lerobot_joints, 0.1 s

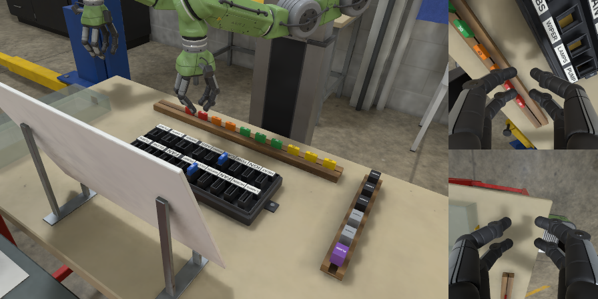R joints 37 -12 68 58 115 153 -112, 414 -451 117, 0 0 -100, -99 -17 0, 32, tips 18 -24 146, 18 24 146, -18 24 146, -18 -24 146. L joints -29 -4 67 43 125 139 -58, 484 -14 96, 0 3 -100, 84 -55 -2, 18, tips 18 17 146, 18 -17 146, -18 -17 146, -18 17 147. Torso joints 776. Base. Camera 1112 459 530, -69 -42 -59, -54 84 4
{"right_j1.pos": 37.2, "right_j2.pos": -11.8, "right_j3.pos": 68.2, "right_j4.pos": 58.3, "right_j5.pos": 115.4, "right_j6.pos": 153.3, "right_j7.pos": -111.7, "right_grip.pos": 26, "right_thumb_x.pos": 18.4, "right_thumb_y.pos": -23.9, "right_thumb_z.pos": 146.4, "right_index_x.pos": 18.4, "right_index_y.pos": 24.5, "right_index_z.pos": 146.3, "right_middle_x.pos": -18.4, "right_middle_y.pos": 24.5, "right_middle_z.pos": 146.3, "right_ring_x.pos": -18.4, "right_ring_y.pos": -24.4, "right_ring_z.pos": 146.3, "left_j1.pos": -28.5, "left_j2.pos": -3.6, "left_j3.pos": 67.4, "left_j4.pos": 43.4, "left_j5.pos": 125.4, "left_j6.pos": 138.6, "left_j7.pos": -58.2, "left_grip.pos": 14, "left_thumb_x.pos": 18.0, "left_thumb_y.pos": 16.9, "left_thumb_z.pos": 146.0, "left_index_x.pos": 18.4, "left_index_y.pos": -16.8, "left_index_z.pos": 146.4, "left_middle_x.pos": -18.4, "left_middle_y.pos": -16.7, "left_middle_z.pos": 146.5, "left_ring_x.pos": -18.4, "left_ring_y.pos": 17.0, "left_ring_z.pos": 146.6, "t1.pos": 775.8, "forward.pos": 0.0, "left.pos": 0.0, "turn_left.pos": 0.0}

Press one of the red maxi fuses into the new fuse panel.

{"right_j1.pos": 37.2, "right_j2.pos": -11.8, "right_j3.pos": 68.2, "right_j4.pos": 58.3, "right_j5.pos": 115.5, "right_j6.pos": 153.3, "right_j7.pos": -111.7, "right_grip.pos": 26, "right_thumb_x.pos": 18.4, "right_thumb_y.pos": -24.1, "right_thumb_z.pos": 146.4, "right_index_x.pos": 18.4, "right_index_y.pos": 24.8, "right_index_z.pos": 146.4, "right_middle_x.pos": -18.4, "right_middle_y.pos": 24.8, "right_middle_z.pos": 146.4, "right_ring_x.pos": -18.4, "right_ring_y.pos": -24.7, "right_ring_z.pos": 146.4, "left_j1.pos": -35.2, "left_j2.pos": -2.3, "left_j3.pos": 61.6, "left_j4.pos": 49.5, "left_j5.pos": 124.7, "left_j6.pos": 141.0, "left_j7.pos": -33.4, "left_grip.pos": 14, "left_thumb_x.pos": 18.0, "left_thumb_y.pos": 17.0, "left_thumb_z.pos": 146.0, "left_index_x.pos": 18.4, "left_index_y.pos": -16.7, "left_index_z.pos": 146.4, "left_middle_x.pos": -18.4, "left_middle_y.pos": -16.8, "left_middle_z.pos": 146.4, "left_ring_x.pos": -18.4, "left_ring_y.pos": 17.1, "left_ring_z.pos": 146.5, "t1.pos": 775.8, "forward.pos": -0.1, "left.pos": 0.0, "turn_left.pos": 0.0}
